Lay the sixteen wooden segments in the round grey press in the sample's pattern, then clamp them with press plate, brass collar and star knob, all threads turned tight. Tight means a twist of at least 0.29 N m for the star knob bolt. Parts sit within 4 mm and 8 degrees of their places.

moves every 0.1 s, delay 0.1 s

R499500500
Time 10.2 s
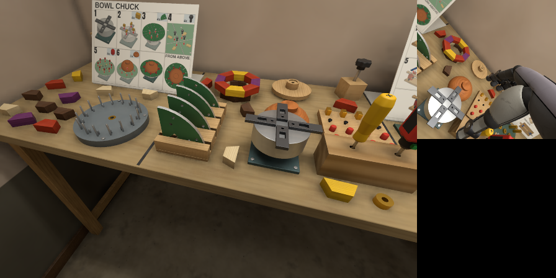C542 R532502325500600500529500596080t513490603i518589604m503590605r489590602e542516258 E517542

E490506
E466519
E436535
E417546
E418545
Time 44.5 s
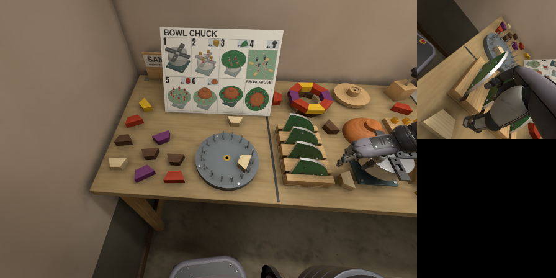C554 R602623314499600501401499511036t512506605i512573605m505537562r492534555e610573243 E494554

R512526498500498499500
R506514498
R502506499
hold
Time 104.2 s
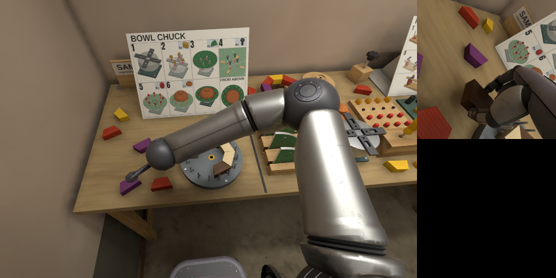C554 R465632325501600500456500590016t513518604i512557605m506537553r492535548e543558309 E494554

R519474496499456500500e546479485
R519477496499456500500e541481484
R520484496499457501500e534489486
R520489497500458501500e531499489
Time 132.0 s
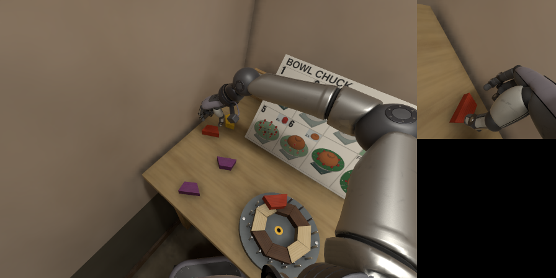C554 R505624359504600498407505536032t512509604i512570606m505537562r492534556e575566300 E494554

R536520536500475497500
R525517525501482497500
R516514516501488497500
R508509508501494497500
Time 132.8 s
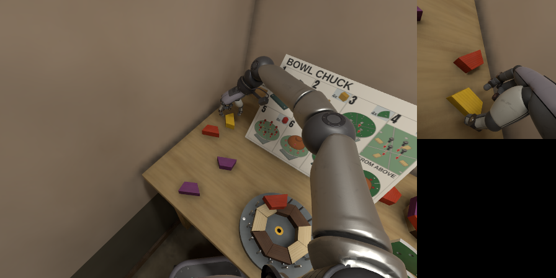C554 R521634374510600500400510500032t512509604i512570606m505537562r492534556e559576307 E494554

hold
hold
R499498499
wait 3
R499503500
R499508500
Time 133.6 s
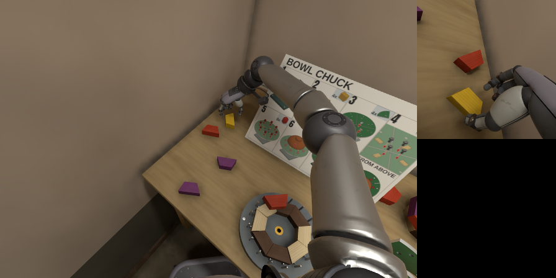C554 R521634375510600500400510500032t512509604i512570606m505537562r492534556e559576307 E494554

R499513499
R499515499
R499514499
R499513499
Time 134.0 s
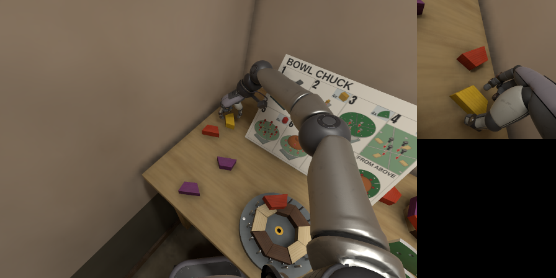C554 R521639375510600500400510500032t512509604i512570606m505537562r492534556e558578307 E494554

R499510499
R499506499
hold
hold
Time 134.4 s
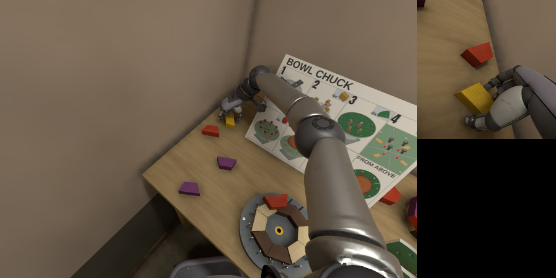C554 R521642375510600500400510500032t512509604i512570606m505537562r492534556e557580307 E494554

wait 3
Rt500505500i500496500
R499499499500499499500
Rt500505500i500495500
Rt500504500i500495500
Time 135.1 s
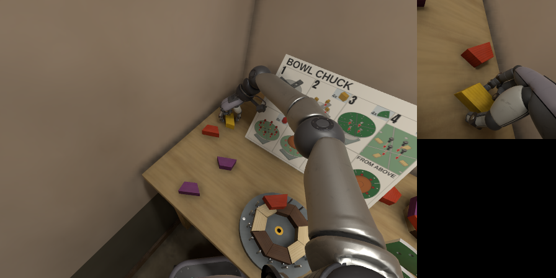C554 R521642375510599500401510500027t512512604i512567606m505537562r492534556e556580308 E494554

R499499499500500500500t500504500i500494500
Rt500504500i500494500
Rt500504500i500494500
Rt500504500i500494500
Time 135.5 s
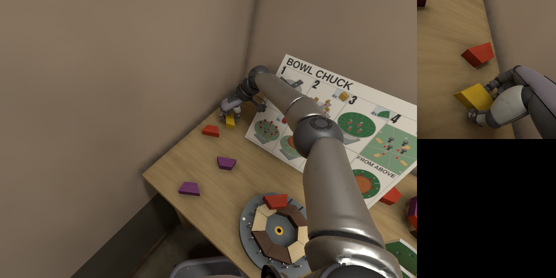C554 R521642375510599500401510499019t513517604i512561606m505537562r492534556e556580308 E494554

R499497498t500501500i500497500
R499491498t500507499i501491498m500500499r500500499
R501482495500499500500t501514497i502485496m500500497r500500497
R505472485500496500500t502518495i503483494
R511465471500492500500m500500497
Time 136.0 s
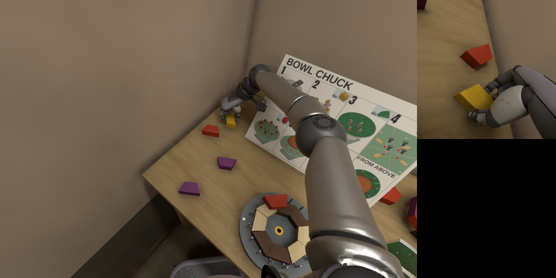C555 R521640374510599500401510499017t512518605i512558606m505537561r492534554e557579307 E494554

R518462455500487500500t501519495i502482494m500500497r500500498e557478476
R523463443500483500500i502482495r500500498e560481469
R527469435500481500500t501518496m500500497r500500498e560486462
R528476430500480500500
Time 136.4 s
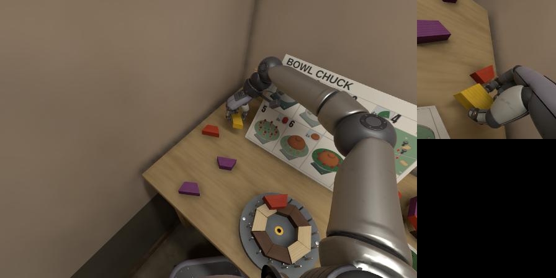C554 R526628362510599502401511487016t513519604i512558605m505537557r492534552e575572301 E494554

R529481427499480500500m500500498r500500498
R529484427499480500500m500500498
R530486427499480500500
R530487427499479500500m500501498r500501498
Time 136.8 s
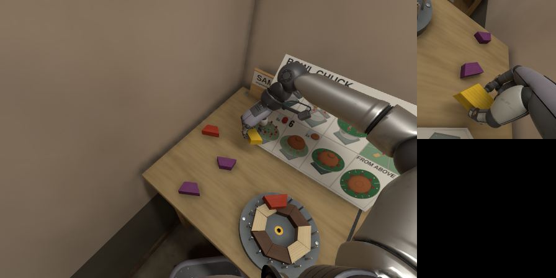C554 R536621339510599505407511465016t512519604i513558605m505537554r492534549e593568286 E494554

R530489426499479500500
R530491426499479500500
R530497426499480499500
R528503430499480499500t502518495r500501499
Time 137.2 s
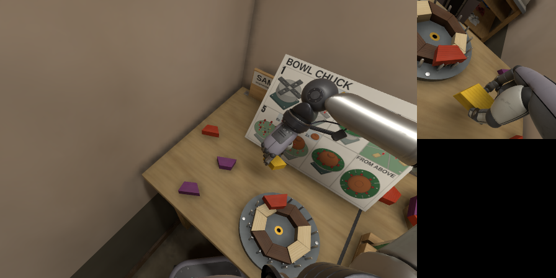C554 R547617314508599507418511444016t512519604i513558605m505538552r492535548e604569268 E494554

R524508439499483499500
R519511452499486500500
R513512467499490500500
R508512479499493500500e502502482
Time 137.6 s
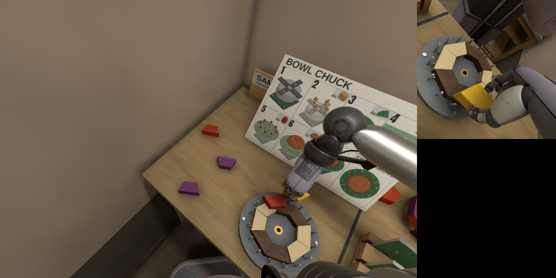C554 R556619293507599509431511428016t513519604i513558606m505538552r492536547e610573250 E494554

Re501498491
hold
hold
hold
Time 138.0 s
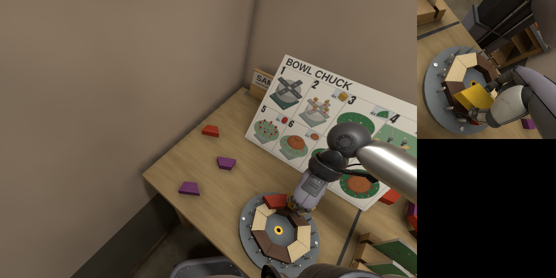C554 R558623288507599509436511424016t513519604i513558606m505538552r492536547e610573245 E494554

hold
hold
hold
R499500500
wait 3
R500507501498500500500
R500513502497500501500
R500517502497500501500
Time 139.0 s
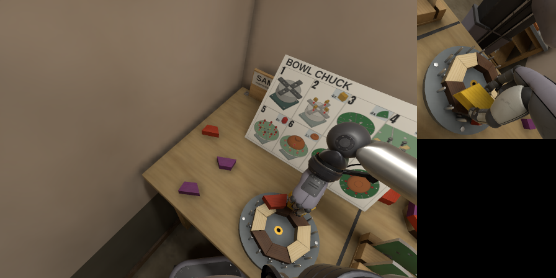C554 R558623288507599508436510424016t513519604i513558606m505538552r492536547e610573245 E494554

R500515501
R499512501
R499510501
R499507501
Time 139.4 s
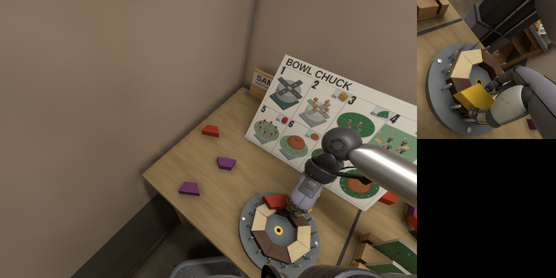C554 R558629288506600505436508424016t513519604i513558606m505538552r492536547e610573247 E494554

R499505502
hold
hold
hold
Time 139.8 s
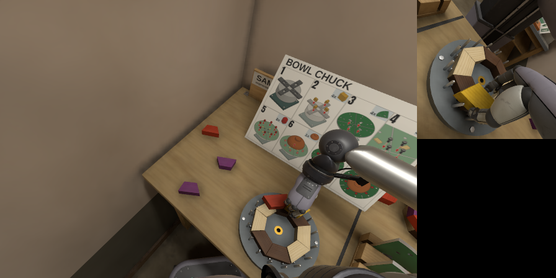C554 R558631289506600505436508424016t513519604i513558606m505538552r492536547e610573248 E494554

Rt501509498i501490498
R499499500t500501500i500499500
R499498500t500499500i500501500
R499496500t500498500i500503500
R499490500t500497500i500503500
R498482502499502500500t500492500i500508500m500499502r500499502
R492477509499510501500t500489500i500512500m500500505r500499504
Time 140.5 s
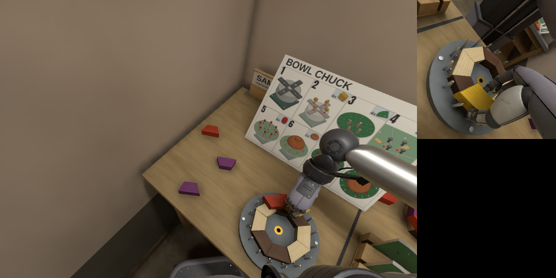C554 R558630289506600506436508424021t513516604i512561606m505538552r492536547e610573247 E494554

R485476518499520501500t500492500m500500505r500499506
R478479529500530501500m500500505
R473483537500537501500m500500504r500499504
R470489541500541501500m500499504r500499503
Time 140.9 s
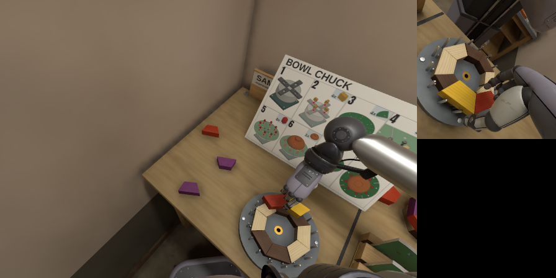C554 R554622294506600504423507437036t513507605i512573606m505537558r492534552e610573249 E494554

R468495542500543501500r500500502
R468500542500543501500i500499500
R468503542500544502500m500500501
R468505542501543502500
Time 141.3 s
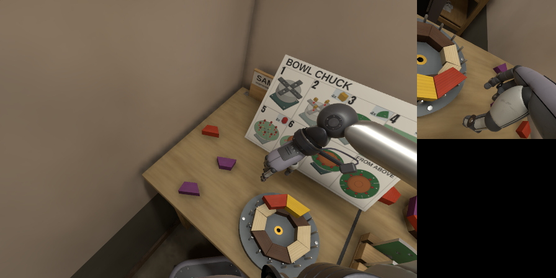C554 R544620308506600500402506481036t513506605i512573606m505536562r492534555e608571257 E494554

R468505542501543502500
R468506542502543501500
R468507542502543501500e488499531
R468508542502543501500e485501535
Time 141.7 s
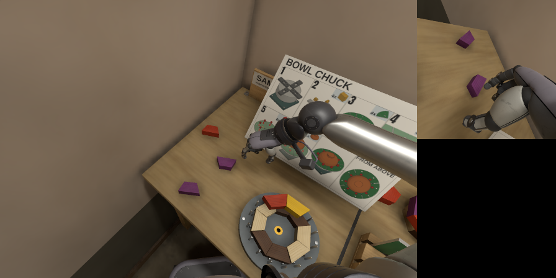C554 R534622322504600497405505531036t513506605i512572606m505537562r492534555e606570265 E494554

R468508541502543501500e481500538
R468508542502544501500
R467509541502544501500
R468511542502544501500
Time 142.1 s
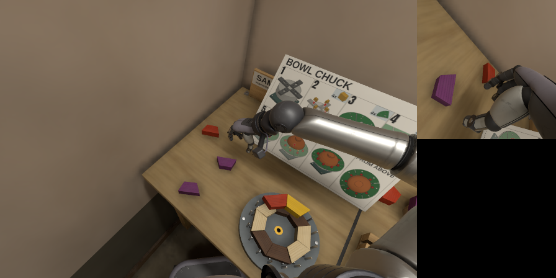C554 R523624336502600497432504573036t513506605i512572606m505537562r492534555e599569278 E494554

R468511542503543500500
R468513542503543500500
R469513540503542500500e444510543
R472513535502538500500e446511536
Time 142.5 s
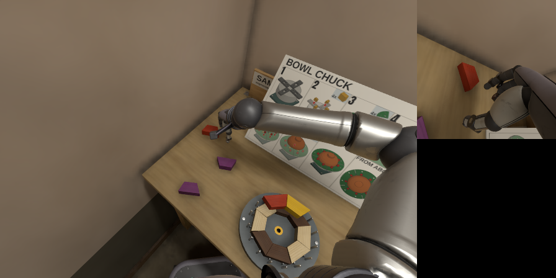C554 R513628350500600497476503597036t513506605i512572606m505537562r492534555e584569294 E494554

R477513528502532499500
R484512520502523499500
R489511513502516499500
hold
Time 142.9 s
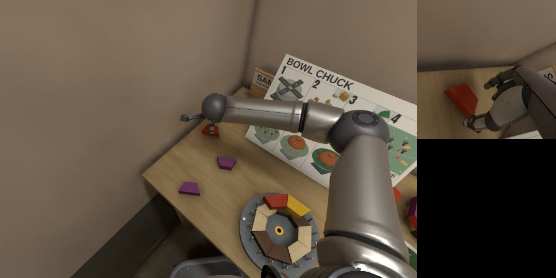C554 R504632361500600499516501599036t513506605i512572606m505537562r492534555e568572304 E494554

R497503502
hold
hold
hold
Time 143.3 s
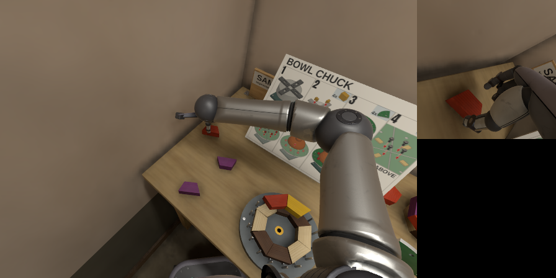C554 R503634363500600500523500597036t513506605i512572606m505537562r492534555e564573306 E494554

hold
hold
R500499499
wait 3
R500507498500501500500t500505500i500497500
R501514498
R501520498500502499500
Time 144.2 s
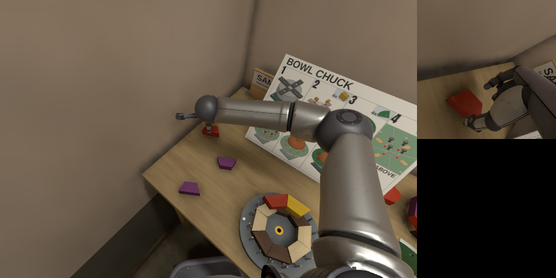C554 R503635363500600500524500597033t513508605i512571606m505537562r492534555e564573306 E494554

R500519499t500504500i500497500e497513500
R499515499t500504500i500496500e497511500
R499509499500500500500
Rt499504500i500495500
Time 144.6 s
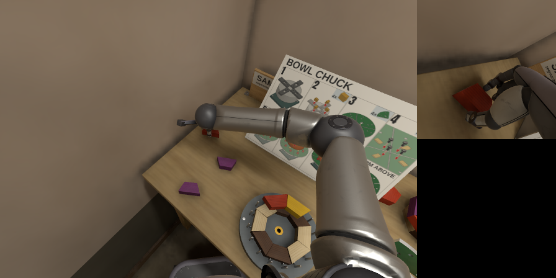C554 R504642362501600500525500597026t513513605i512567606m505537562r492534555e563577306 E494554

Rt499504500i500494500
Rt500504500i500494500
Rt500504500i500493500
Rt500504500i500493500
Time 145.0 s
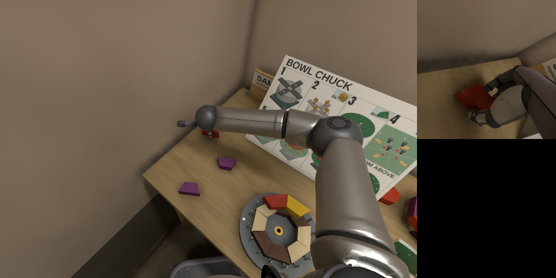C554 R504643363500600500525500597019t512517605i513561606m505537562r492534555e563578306 E494554

R499497499t500501500i500497499
R499487499t501507499i501491498m500500499
R499474499t501514497i502486496m500500497r500500497
R499458499t502519495i503482495
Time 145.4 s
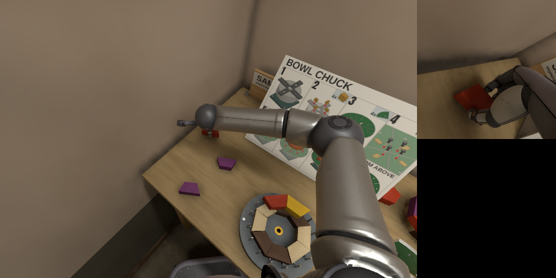C554 R504641362500600500525500597017t512517605i512558606m505537562r492534555e563578306 E494554

R500448499m500500497
R500448499t501519495i502482494m500500497r500500498e505477498
R499456499r500500498e504484498
R499472499m500500497r500500498
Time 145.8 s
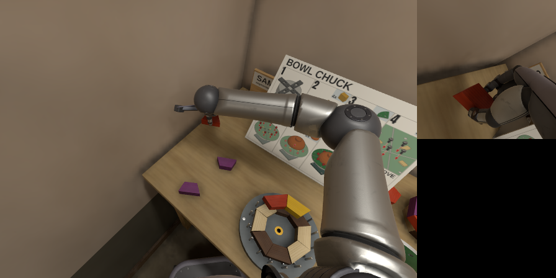C554 R504624363500600500525500597016t513519605i512558605m505537558r492534552e565569306 E494554

R499486499
Rt502518495m500500498r500500498
Rm500500498
hold
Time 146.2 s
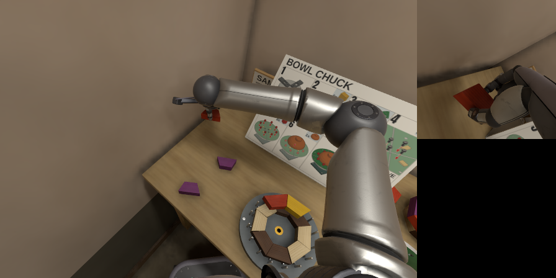C554 R504620362500600500525500597016t513519605i512557605m505537555r492534549e566567305 E494554

Rt501518495m500501498r500501498
B498501495
B496504484
B492508472
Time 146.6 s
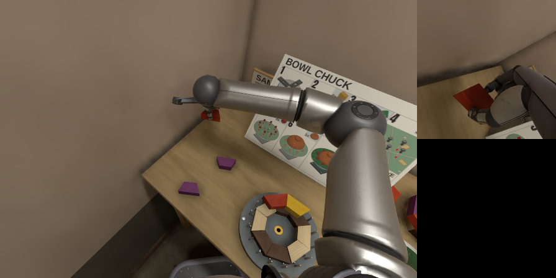C555 R504620362500600500525500597016t513519604i512557605m505538553r492535547e565567305 E494554

Rr500501500 B489511461
B486513450
B484516441
B482518433
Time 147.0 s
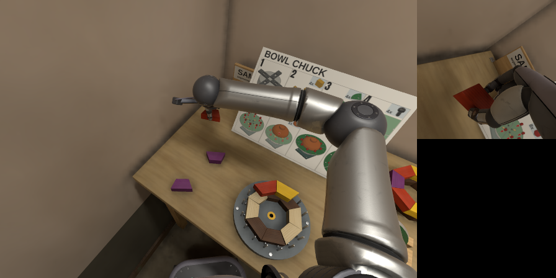C554 R504620362500600500525500597016t513519604i512557605m505538553r492536547e564567307 E494554

B481520427
B480521421
B479522418
B478523417
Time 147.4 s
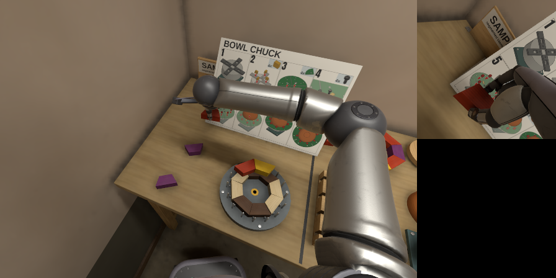C554 R504620362500600500525500597016t513519604i512557605m505538553r492536547e564567308 E494554

B478523418
B479522420
B480520424
B481519430
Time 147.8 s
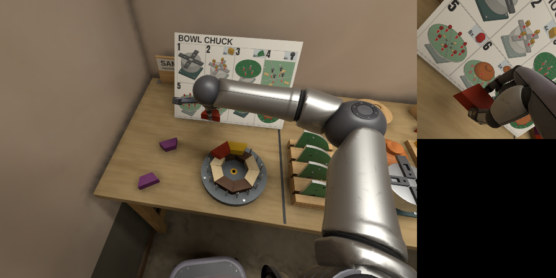C554 R504620363500600500525500597016t513518604i512557605m505538553r492536547e564567309 E494554

B483517438
B486515446
B488512456
B491508467
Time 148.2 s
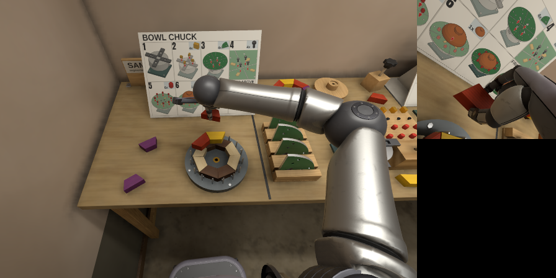C554 R504619363500600500525500597016t513518604i512557605m505538553r492536547e565567308 E494554

B494505478
hold
hold
hold
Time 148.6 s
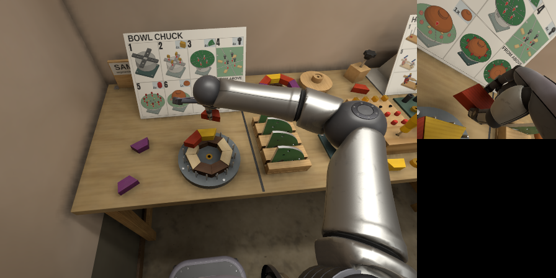C554 R504620363500600500525500597016t513518604i512557605m505538553r492536547e566567306 E494554

R502496488500490500500 B500500500
R505493475500480500500
R510492461500469500500
R512496454500463500500e549500471
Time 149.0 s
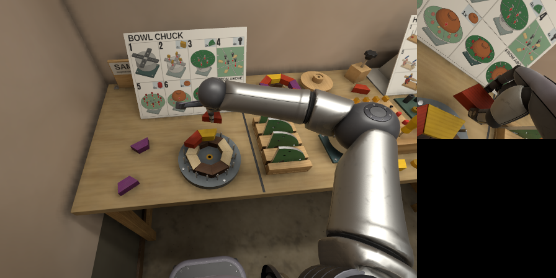C554 R505618358500600500511500599016t513518604i512557605m505538553r492536547e570567303 E494554

R513500450500459500500e550505466
R512502449499458500500
R512504449499457500500
R511506450499458500500
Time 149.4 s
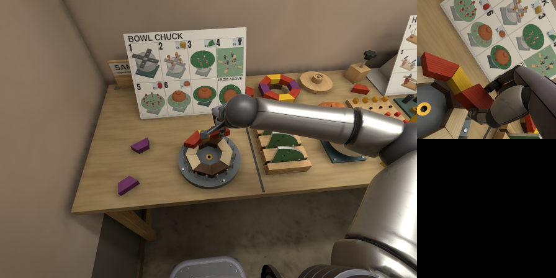C554 R509619342501600500465500594016t513518604i512557605m505538553r492536547e586568293 E494554

R510508455500463500500
R508508463500469500500
R505509473500477500500
R503508482499484500500
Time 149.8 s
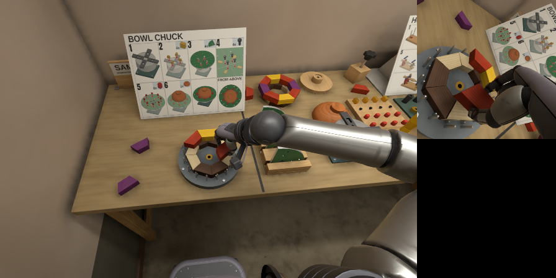C554 R513622327501600501429500571016t513518604i512557605m505538553r492536547e597569282 E494554

hold
R500503496t500518495
R499500499500499500500
hold
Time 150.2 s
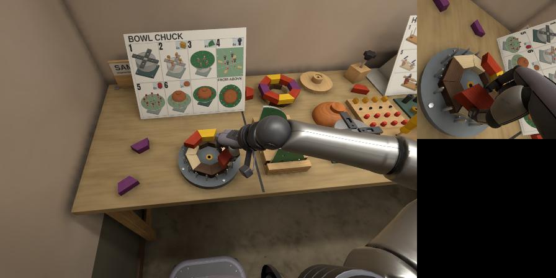C554 R514624324501600500423501563016t512518604i512557605m505538553r492536547e599570278 E494554

hold
R499506499499501500500
R498512499499502500500
R498516499499502500500
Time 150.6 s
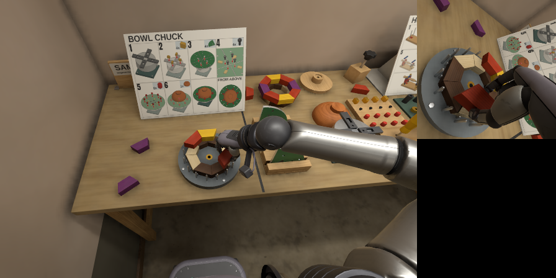C554 R514625324500600500423501563016t511518604i512557605m505538553r492536547e599570278 E494554

R499515499
R499513499e500507501
R500510499e500506500
R500508499e499505499
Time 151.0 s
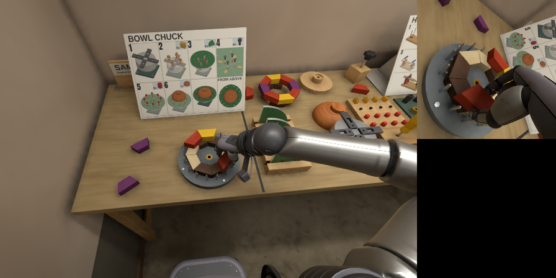C554 R513629324500600499424501564016t511518604i512557605m505538553r492536547e598571279 E494554

R500505500e501503499
hold
hold
hold
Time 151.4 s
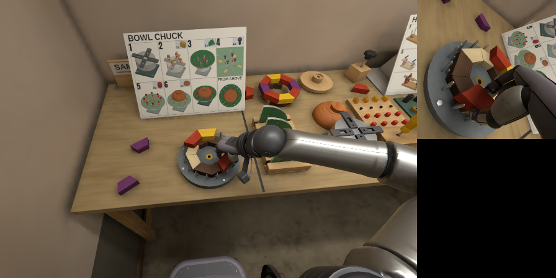C554 R514631324500600499424501565016t511518604i512557605m505538553r492536547e598572279 E494554

Rt501514497i502487497
R499499499t501505499i501495499
R499498499t500499500i500501500
R499496500t500498500i500502500
R499489500t500497500i500503500
R497482500t500496500i500504500
R486476503500501500500t500489500i500512500m500499504r500499504
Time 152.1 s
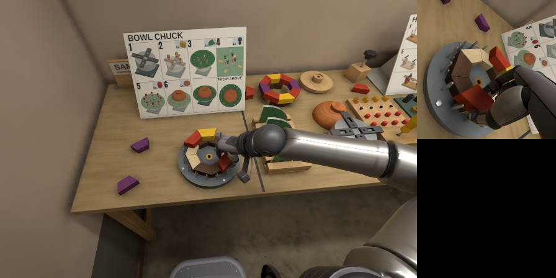C554 R514630324500600499424501565020t511516604i512560606m505538553r492536547e598572279 E494554

R472475507500503500500t501491500i500511500m500500505
R454477514500505500500m500500505r500499505
R441482518500506500500m500500505r500499504e455492548
R433488520501506500500m500499504r500499504
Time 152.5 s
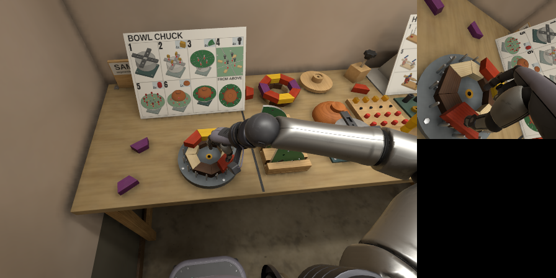C554 R506622326500600499426501567035t512507604i512571606m505537557r492535551e593568286 E494554

R431494519501507500500m500499503
R431501519501507500500m500500502
R431508519501507500500e432506534
R431514519500506500500
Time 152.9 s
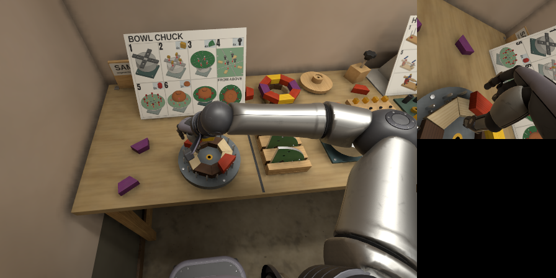C554 R484620333501600499431501572036t512506604i512572606m505536562r492534555e574567302 E494554

R432518520501506501500
R433521519501506501500
R436523519501507501500e431517507
R444523516501506500500e437518502
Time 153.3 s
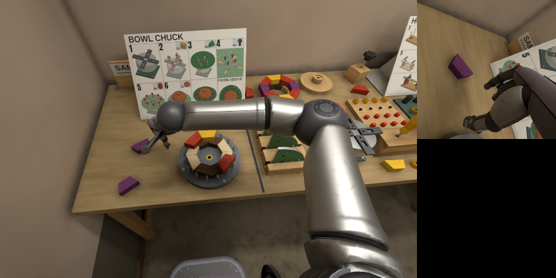C554 R461626339500600499436501577036t512506604i512572606m505537562r492534555e550570309 E494554

R455522513501505500500e448519498
R469518509e465514496
R481514505
R491509503501501501500
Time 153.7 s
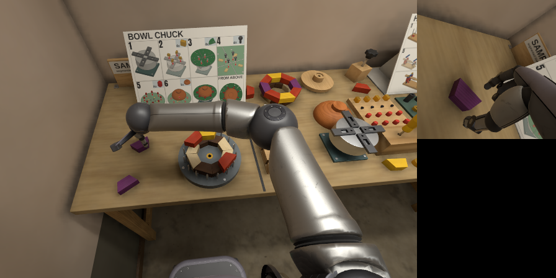C555 R444631344501600499441501581036t512506604i512572606m505537562r492534555e531574309 E494554

hold
hold
R500500499
hold
